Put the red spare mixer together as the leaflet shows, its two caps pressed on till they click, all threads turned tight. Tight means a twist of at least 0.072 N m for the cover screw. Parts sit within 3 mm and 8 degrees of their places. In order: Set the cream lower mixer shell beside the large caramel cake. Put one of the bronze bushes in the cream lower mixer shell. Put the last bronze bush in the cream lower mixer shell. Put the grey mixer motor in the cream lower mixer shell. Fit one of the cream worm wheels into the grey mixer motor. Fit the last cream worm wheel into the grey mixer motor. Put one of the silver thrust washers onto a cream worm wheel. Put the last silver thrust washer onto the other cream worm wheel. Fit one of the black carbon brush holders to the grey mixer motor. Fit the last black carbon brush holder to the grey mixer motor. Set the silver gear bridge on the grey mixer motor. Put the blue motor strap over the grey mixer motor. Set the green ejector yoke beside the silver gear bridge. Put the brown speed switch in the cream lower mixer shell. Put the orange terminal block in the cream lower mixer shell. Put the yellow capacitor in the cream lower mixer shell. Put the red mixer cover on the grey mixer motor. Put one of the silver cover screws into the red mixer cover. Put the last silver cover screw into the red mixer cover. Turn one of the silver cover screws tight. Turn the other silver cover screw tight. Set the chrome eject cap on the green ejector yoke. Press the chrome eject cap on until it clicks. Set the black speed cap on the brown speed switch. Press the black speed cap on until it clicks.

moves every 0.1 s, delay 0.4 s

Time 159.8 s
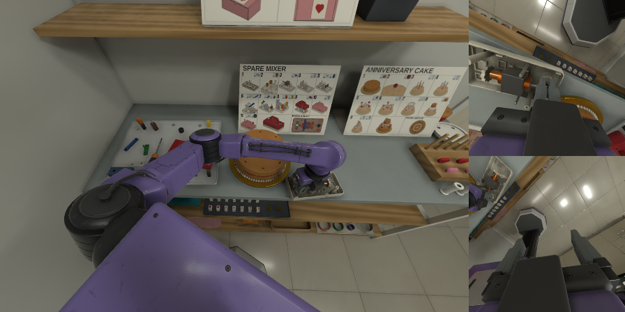C555 R606566254500600500586500449094e619549181 L561647315500600500403500477007e479600330 E531555

hold
hold
L500499500
L500494500
L500487500
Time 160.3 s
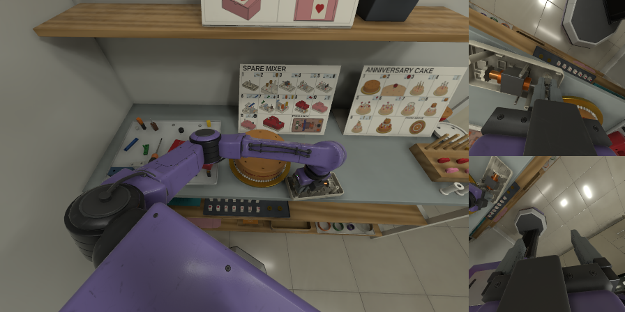C555 R606566254500600500586500448094e619549181 L561647315500600500403500476012e479600330 E531555

L499480500
L499474501e501486505
L495467504500501500500e498482508
L489462509500502500500e492479511
L476465521500504500500e478481515
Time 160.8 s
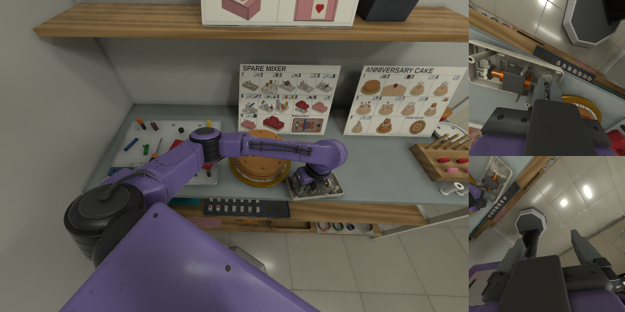C555 R606566254500600500586500448094e619549181 L561644315500600500403500476012e479599330 E531555

L463474532500505500528e464487517
L454485540500506500500e453495516
L449494544500506500500e448500513
L447498546500506501500e446504509
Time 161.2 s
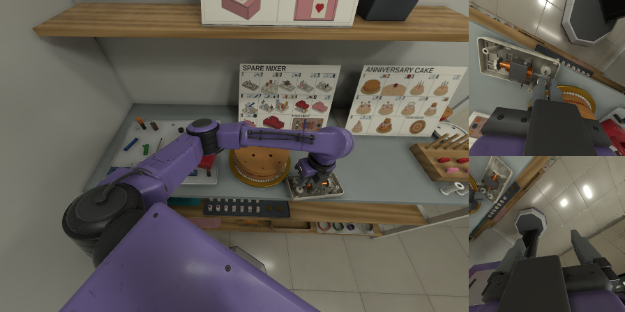C555 R606565254500600500586500448094e619548181 L559633317500600501403500477012e478593333 E531555

L447500546500506501500e447504505
L447501545500506501500e448503502
L447501546500506501500e450503499
L446501545500506501500e452503496
